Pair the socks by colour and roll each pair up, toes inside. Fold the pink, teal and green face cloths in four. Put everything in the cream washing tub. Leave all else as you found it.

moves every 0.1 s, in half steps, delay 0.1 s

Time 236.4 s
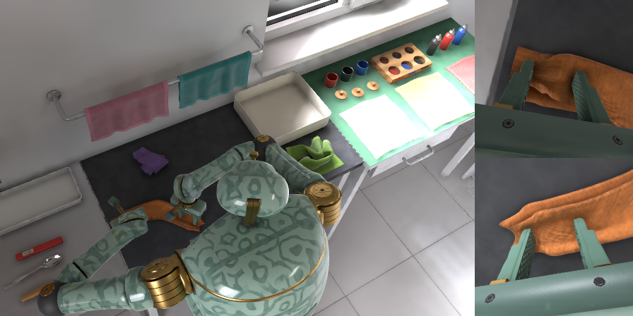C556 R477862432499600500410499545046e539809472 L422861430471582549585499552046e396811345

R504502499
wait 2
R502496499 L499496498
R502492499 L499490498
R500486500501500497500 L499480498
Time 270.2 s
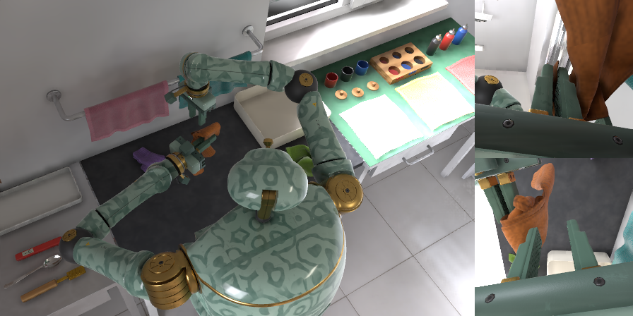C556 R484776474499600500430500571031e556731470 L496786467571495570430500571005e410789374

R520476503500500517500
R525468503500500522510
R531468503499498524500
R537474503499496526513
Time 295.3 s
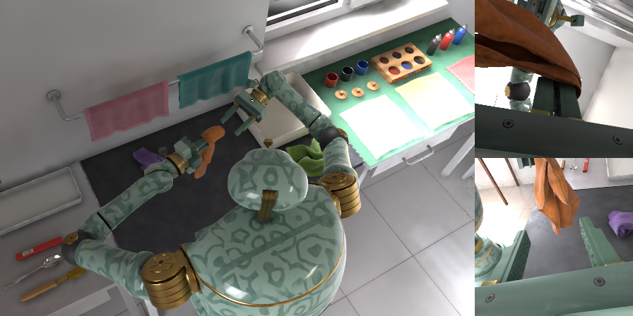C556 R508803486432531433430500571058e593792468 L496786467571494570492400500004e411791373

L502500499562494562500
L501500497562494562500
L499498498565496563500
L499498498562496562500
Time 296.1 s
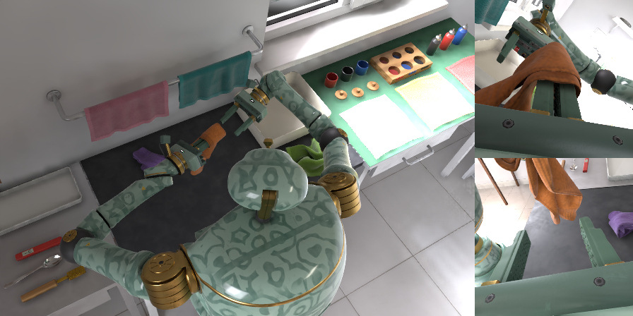C556 R508803486432531433430500571058e593792468 L496786467571495570564463432004e410789374

hold
hold
hold
hold
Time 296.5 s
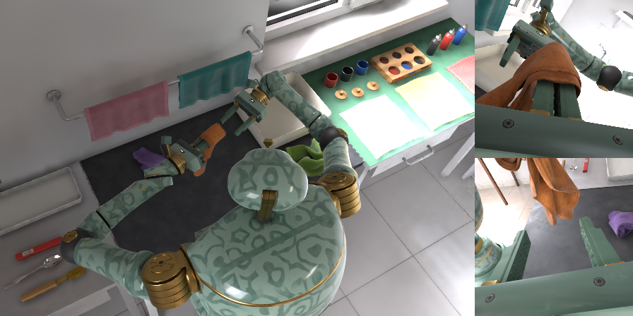C556 R508803486432531433430500571058e593792468 L496786467571495570565466432004e410789374

hold
hold
hold
hold
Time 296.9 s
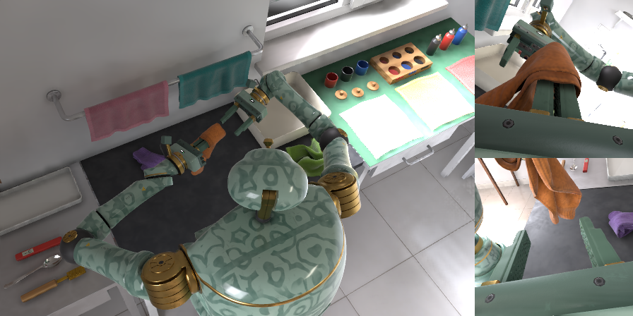C556 R508803486432531433430500571058e593792468 L496786467571495570565466432004e410789374

hold
hold
hold
hold
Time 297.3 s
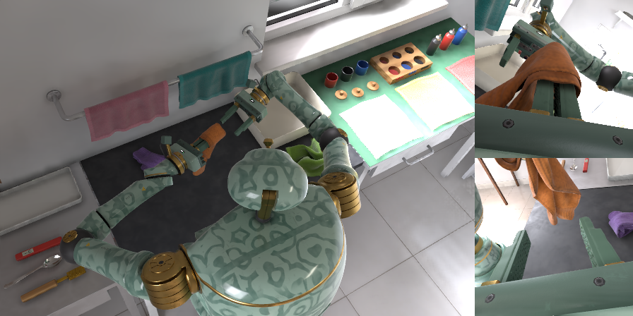C556 R508803486432531433430500571058e593792468 L496786467571495570565466432004e410789374

hold
hold
hold
hold
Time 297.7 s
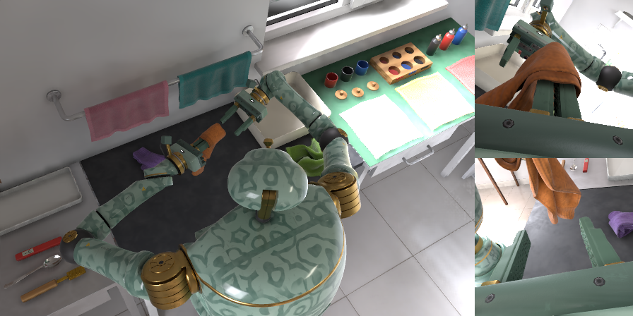C556 R508803486432531433430500571058e593792468 L496786467571495570565466432004e410789374

hold
hold
L502500499520498520500
L502500499540498538500
L501500497548496546500
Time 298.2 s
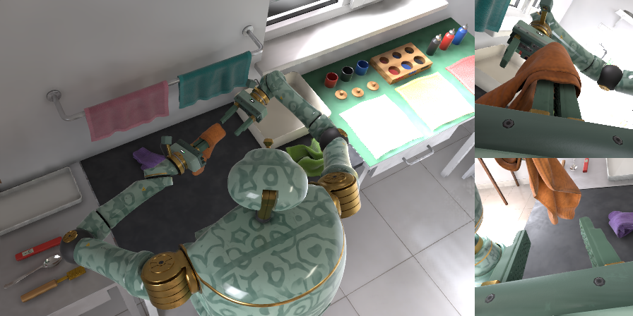C556 R508803486432531433430500571058e593792468 L496786467571495570567473431004e410790374

L499500498548496546500
L499500498548496548500
L500498500548496548500
L502498499548496546500
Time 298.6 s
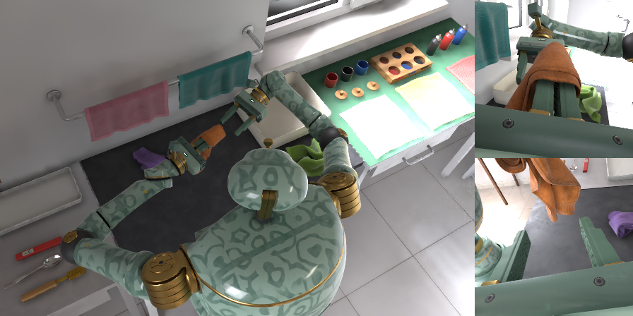C556 R508803486432531433430500571058e593792468 L496786467571495570569521431004e410790374

L502498499548498546500
L501500497548498548500
L499500498548496548500
L499500498548496546500
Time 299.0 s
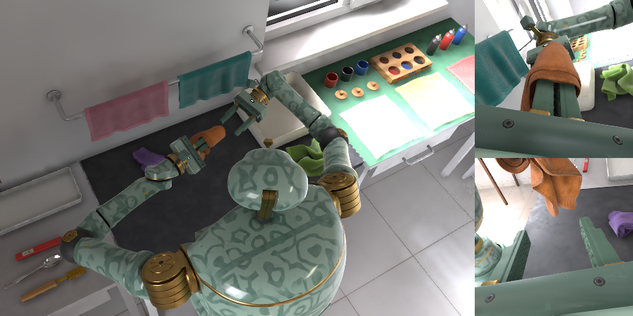C556 R508803486432531433430500571058e593792468 L496786467571495570555565448004e410789374

L500500500548496546500
L502500499548496546500
L502500499548496546500
L501498497548496546500
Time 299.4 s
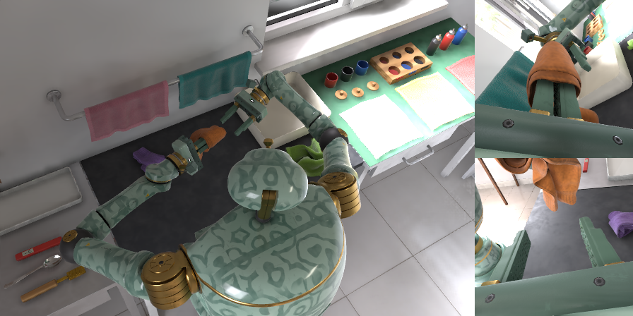C556 R508803486432531433430500571058e593792468 L496786467571495570529593477004e410789374

L499498498548498548500
L500500500548498546500
L500500500544496543500
L502500499530498527500
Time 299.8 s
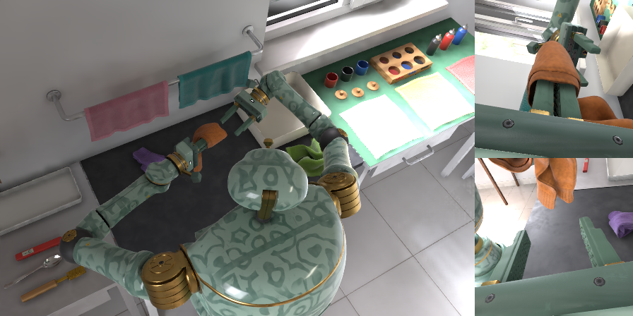C556 R508803486432531433430500571058e593792468 L496786467571495570496599511004e410789374

hold
hold
hold
hold
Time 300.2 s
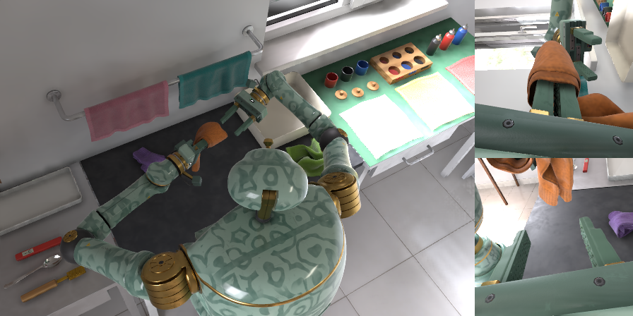C556 R508803486432531433430500571058e593792468 L496786467571495570484596524004e410790374

L499498498
hold
hold
hold
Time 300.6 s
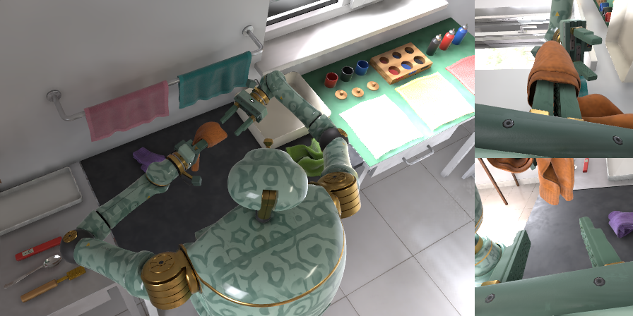C556 R508803486432531433430500571058e593792468 L496786467571495570484596524004e410790374

hold
hold
hold
hold
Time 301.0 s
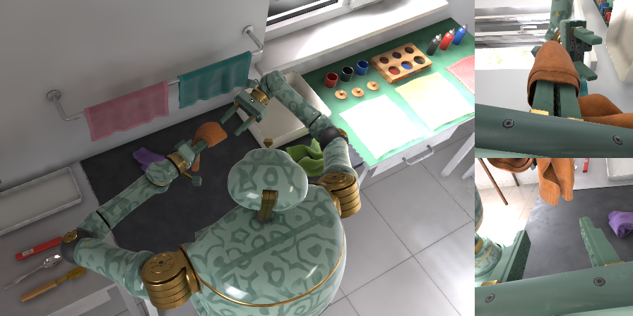C556 R508803486432531433430500571058e593792468 L496786467571495570484596524004e410790374

hold
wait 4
L500500500525498525500
L500500500552496551500
L500500500564494561500
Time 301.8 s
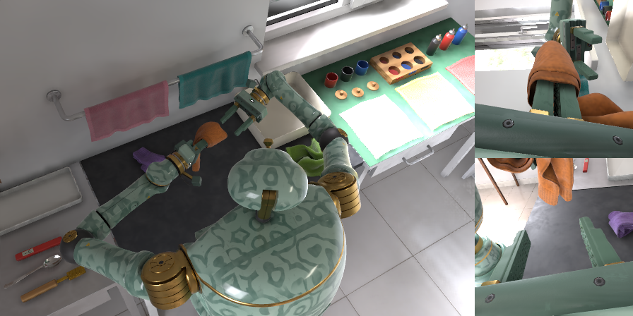C556 R508803486432531433430500571058e593792468 L496786467571495570478593529004e410789374

L501500497564496561500
L501500497562496562500
L499498498562496562500
L500498500561496560500
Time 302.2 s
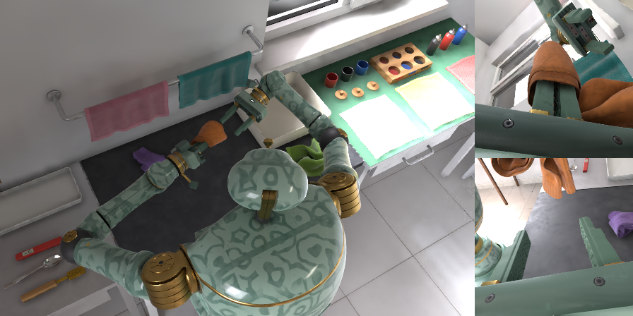C556 R508803486432531433430500571058e593792468 L496786467571495570442553562004e410789374

L502500499561496560500
L502500499564496561500
L499500498561496558500
L499500498537498535500
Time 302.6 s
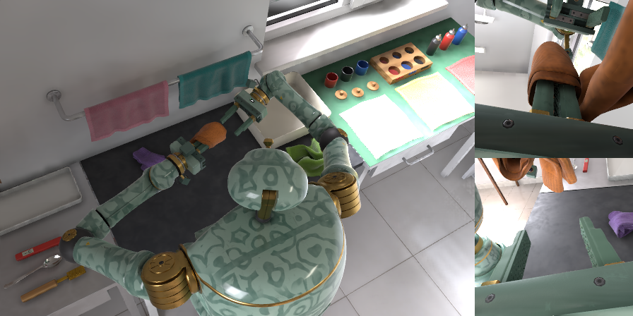C556 R508803486432531433430500571058e593792468 L496786467571495570430491571004e410789374

hold
L502498499501500502500
hold
hold
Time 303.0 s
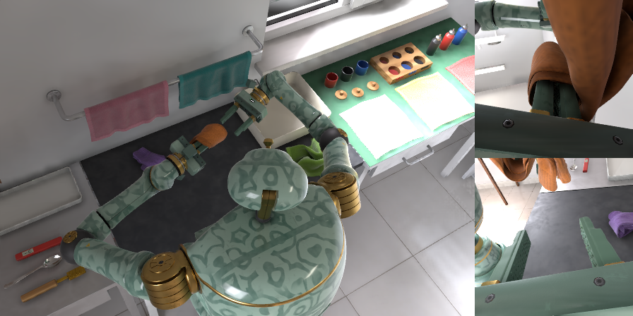C556 R508803486432531433430500571058e593792468 L496786467571495570432469567004e410789374

hold
hold
hold
hold
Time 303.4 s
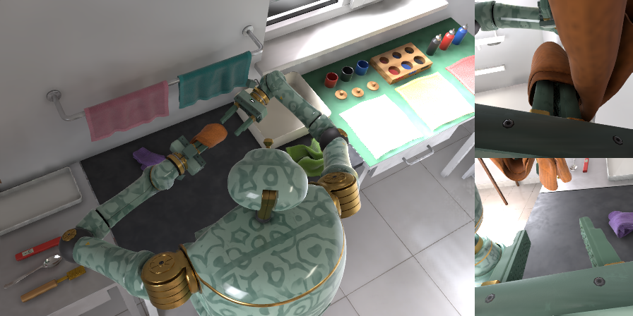C556 R508803486432531433430500571058e593792468 L496786467571495570432469567004e410788374

hold
hold
hold
hold
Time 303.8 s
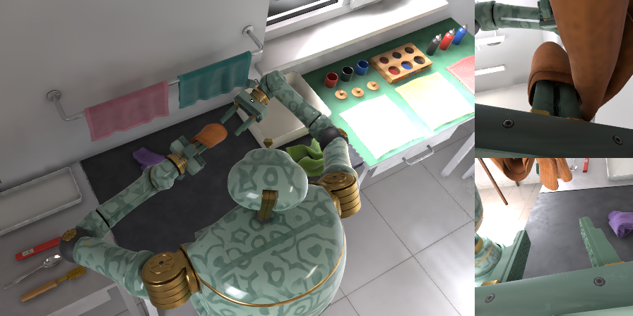C556 R508803486432531433430500571058e593792468 L496786467571495570432469567004e410788374

hold
hold
hold
hold
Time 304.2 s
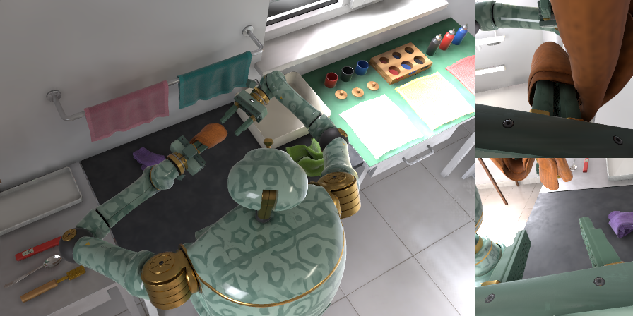C556 R508803486432531433430500571058e593792468 L496786467571495570432469567004e410788374

hold
hold
L500500500524498523500e495484504
L500500500548496548500
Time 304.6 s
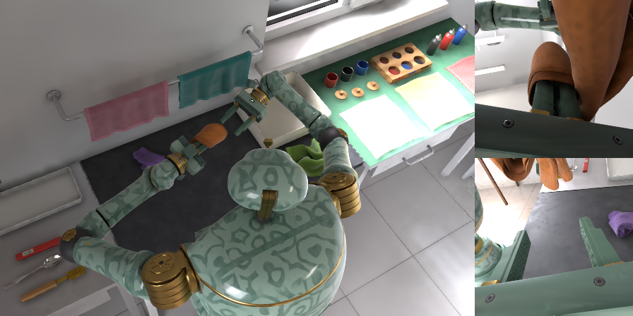C556 R508803486432531433430500571058e593792468 L496786467571495570432469567004e410788374

L499500498559496559500e491468510
L499500498559496559500
L500498500558496557500
L502498499560498556500e494466511
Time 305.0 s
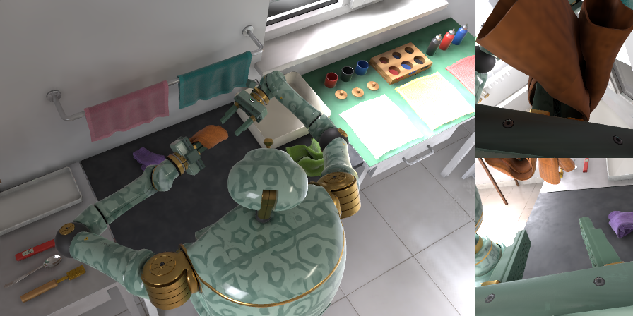C556 R508803486432531433430500571058e593792468 L496786467571495570451425544004e408783376

L501500497559498559500e496466512
L501500497555496554500
L500500500535498536500
hold
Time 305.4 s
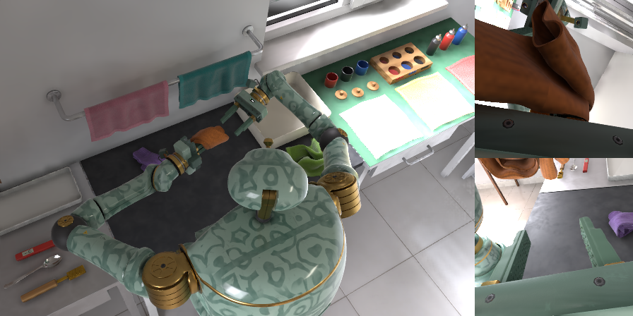C556 R508803486432531433430500571058e593792468 L496786467571495570487401506004e407777378

hold
hold
hold
R501490497504500499503
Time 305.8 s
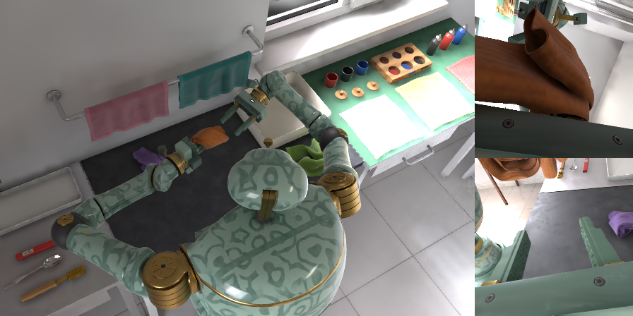C556 R508803486432531433430500571058e593792468 L496786467571495570493400501004e407776378

R503480497510500498505
R506468498516502498500
R507458497522502496503
R507444497528502494500
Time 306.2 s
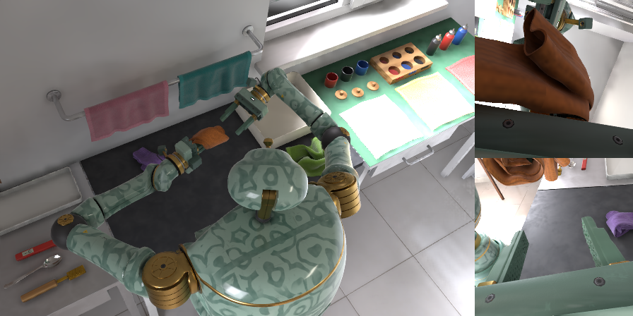C556 R509799486432536436430496571063e595790468 L496786467571495570493400501004e407776378

R509438495532502494503
R508442493532504494500
R505452490531506492503
R499462485531508490500
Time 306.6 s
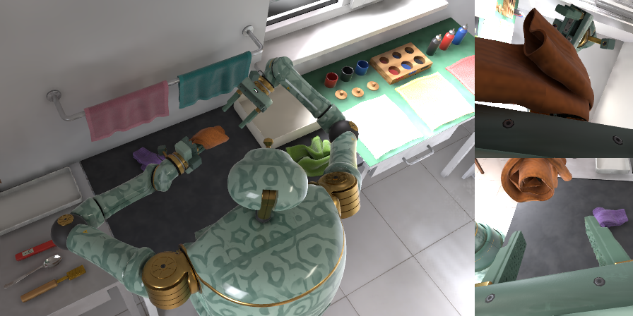C556 R510787485433552447431484571069e600783470 L496786467571495570492400501004e407776378

R497472480532508488500
R493482477530510489500
R493488475530510489504
R492492473529510487500
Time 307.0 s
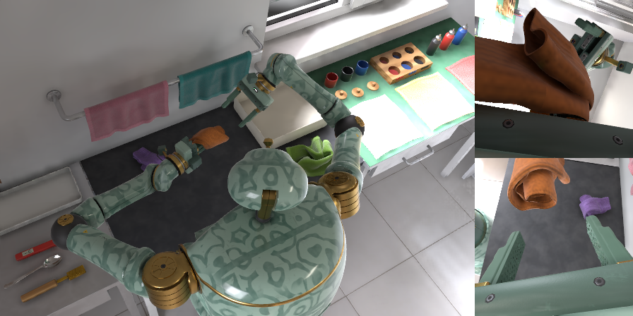C556 R509781482435567464434473570072e603778471 L496786467571495570492400501004e407776378

R492492473529512487500
R490490474529512487500
R493490475529512487504
R493490475529512487500
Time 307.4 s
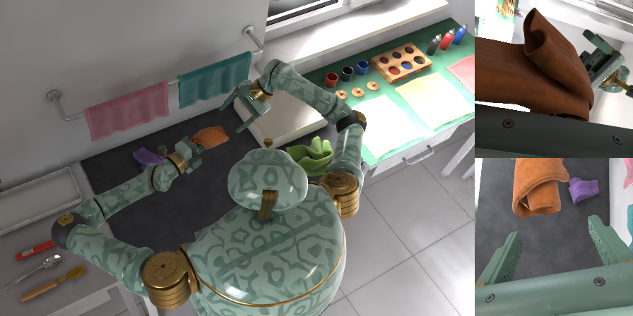C556 R507780476440579486437465569076e603773472 L496786467571495570492400501004e407776378

R493490475529510487500
R492488473529510487500
R492488473527510487503
R493488477524510489500
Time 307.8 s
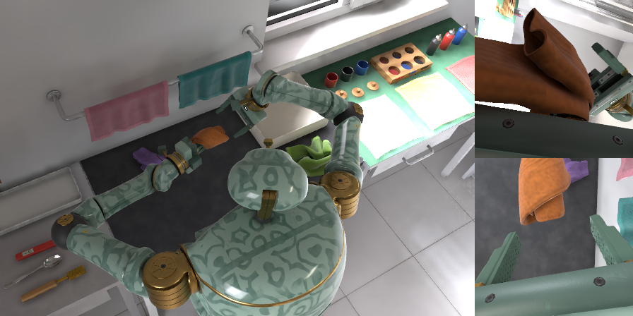C556 R506778471448585508438456566080e598766475 L496786467571495570492400501004e407776378

R495490481522508490500
R497494486516506492500
R498496490511504496500
hold
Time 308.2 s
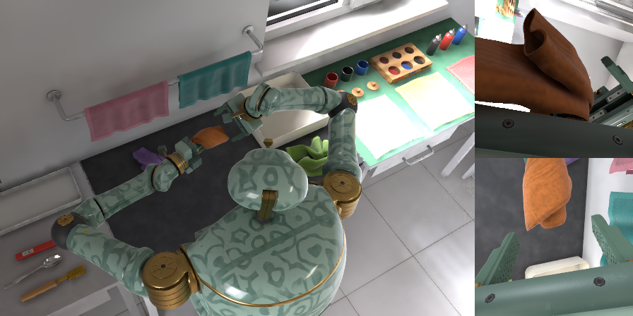C556 R505776467455586525439451562083e592758477 L496786467571495570492400501004e407776378

hold
R500498500
hold
hold
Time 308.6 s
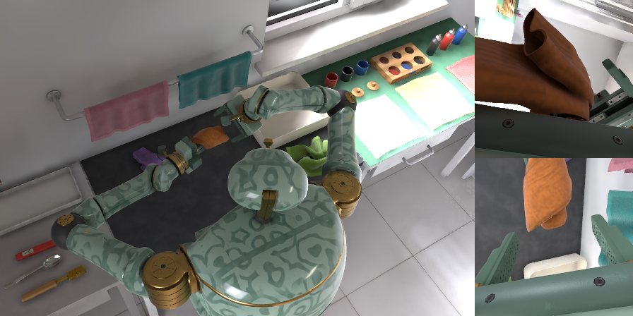C556 R504776467456586527439450562083e591757477 L496786467571495570492400501004e407776378

R497504499
R496510501
R493516503
R490522506
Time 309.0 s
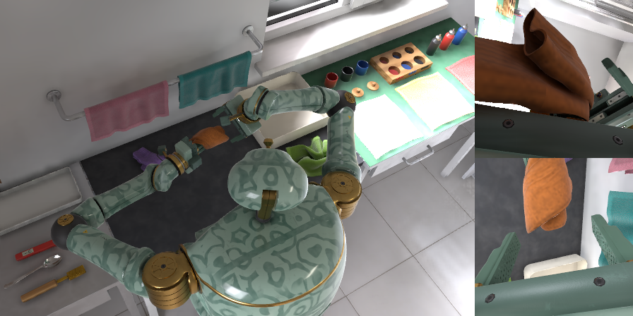C556 R504777467456586527439450562083e591758477 L496786467571495570492400501004e407776378

R486528508499502498500
R482532509499502498497
R480536510
R482534509
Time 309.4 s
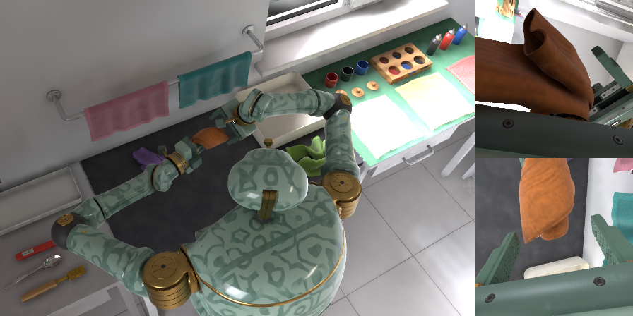C556 R501782469457586527439451562080e588762477 L496786467571495570493400501004e407776378

R486530508
R487526505 L501498497
R491518504
R494512502
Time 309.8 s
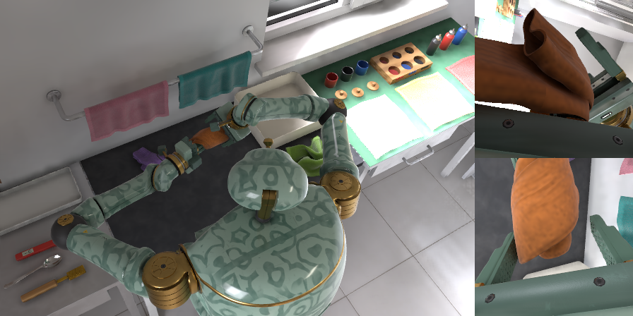C556 R497789471457586526439451562080e586767477 L496786467571495570492400501004e407776378

hold
R500500500
R500498500
hold
R500500500500500500484
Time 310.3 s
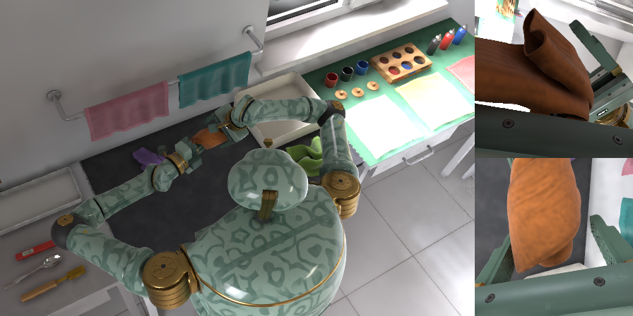C556 R497791471457586527439451562080e586768477 L496786467571495570492400501004e407776378

hold
hold
hold
R501498497500500500484
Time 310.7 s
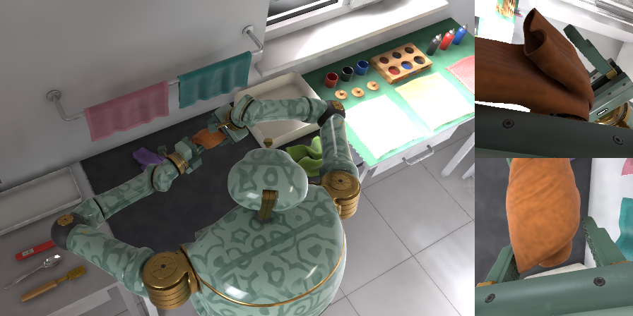C556 R497791471457586527439451562064e586769477 L496786467571495570492400501004e407776378

hold
hold
R500500500500500500486
hold
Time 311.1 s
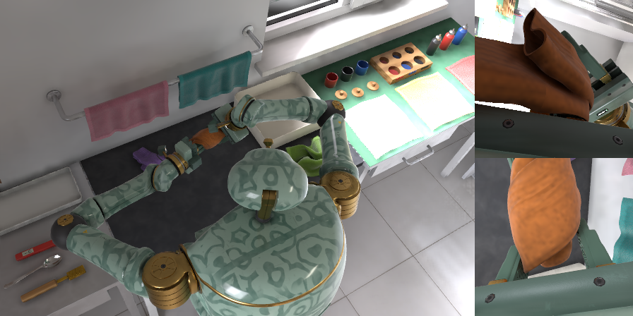C556 R497791471457586527439451562048e586768477 L496786467571495570492400501004e407776378

R500498500501500502497
R500498500501500502490
R500498500500500500490
hold
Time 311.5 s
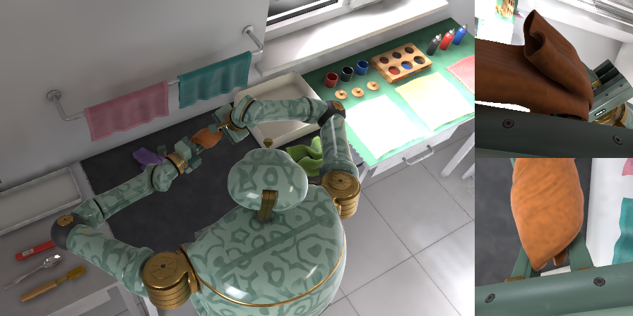C556 R497791471457586527439450562026e586769477 L495786467571495570492400500004e407776378

R498496501500500500497
hold
hold
hold
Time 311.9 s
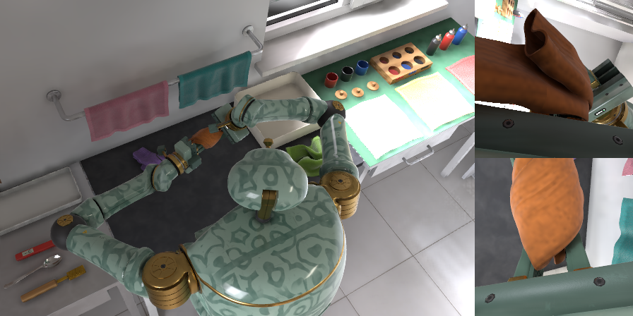C556 R497791471457586526439451562021e586769477 L495786467571495570492400500004e407776378

hold
R500500500500500500500 L500500500500500500500
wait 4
R499498498500500500490
R499498498500500500490
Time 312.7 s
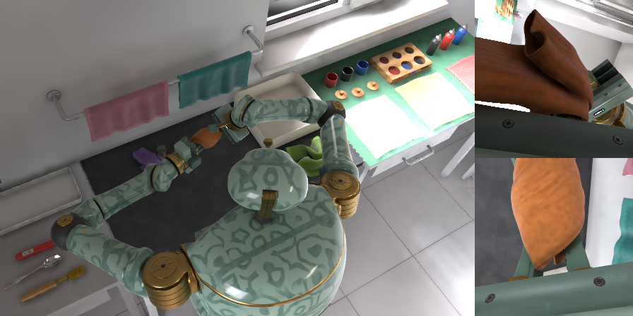C556 R497791471457586526439451562021e586769477 L495786467571495570492400500004e407776378

R499496498500500500493 L503500497
R500496500500500500493
R500496500501500502495
R500498500501502502495
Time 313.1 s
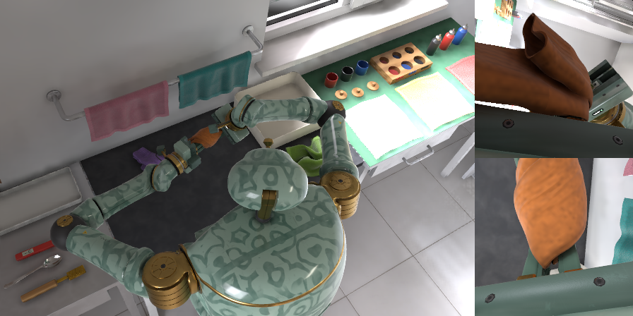C556 R497791471457587526438451562010e586769477 L495785467571494571492400500004e407776377

hold
hold
hold
R498496501 L500500500500500500500
hold
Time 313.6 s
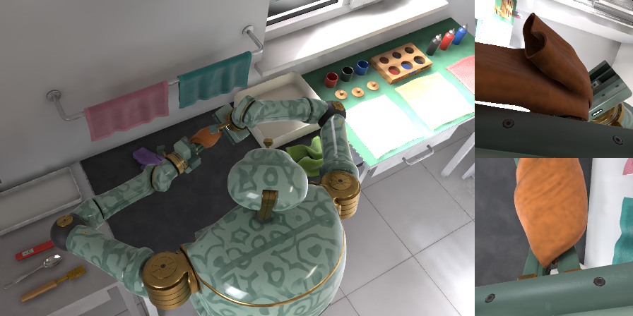C556 R497791471457586527439450562009e586769476 L495785467571494571492400500004e407776378

L501500497
hold
L504500499501500502510
L504500499500500500506
